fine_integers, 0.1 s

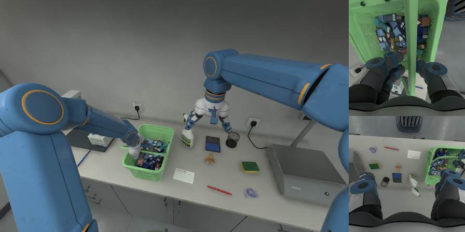R 446 -26 1433, 0 0 -100, 0 100 0, 115, tips 0 -72 116, 15 70 117, -15 70 117. L 466 282 1177, 31 0 -95, -95 0 -31, 9, tips 0 16 116, 15 -15 117, -15 -15 117. Camera 63 16 1783, 75 16 -64, 21 -98 0
44598,-2603,143273,-9,-31409,-19,11460,0,-7163,11576,1527,7044,11744,-1528,7044,11743,46650,28247,117675,-20478,20558,-3206,860,0,1638,11564,1543,-1489,11731,-1509,-1475,11749

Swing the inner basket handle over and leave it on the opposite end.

44664,-2510,143271,-7,-31408,-6,11460,0,-7162,11576,1527,7043,11744,-1528,7043,11744,51515,28166,119709,-20486,20581,-3241,878,0,1639,11559,1538,-1425,11764,-1518,-1508,11717
